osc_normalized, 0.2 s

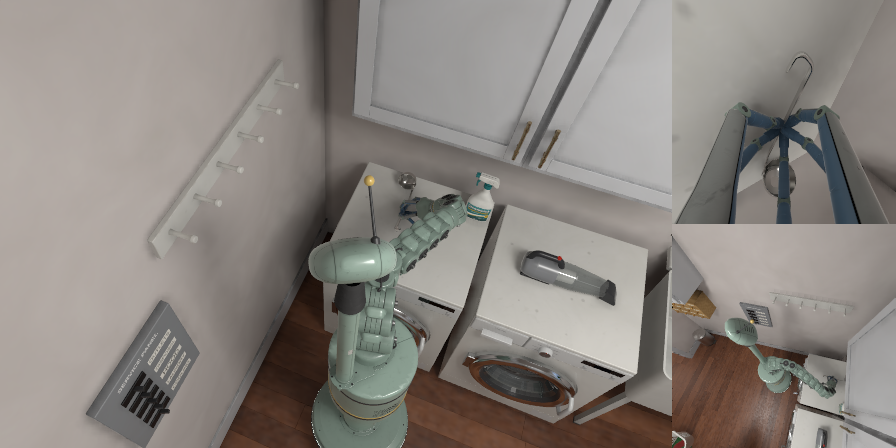R 563 -412 51, 58 30 -76, 81 -11 58, 0, tips 0 -9 188, 8 -3 187, 1 1 183, -5 6 186, -10 -3 188. Camera -459 339 1840, 50 -22 -84, -38 -92 1

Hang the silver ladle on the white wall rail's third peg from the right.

[-0.045, 0.099, 0.225, 0.151, 0.022, -0.077, 0.42, 0.000, 0.033, -0.029, -0.042, 0.016, -0.041, -0.029, -0.038, -0.041, 0.025, -0.032, -0.044, 0.047, 0.012, -0.047]
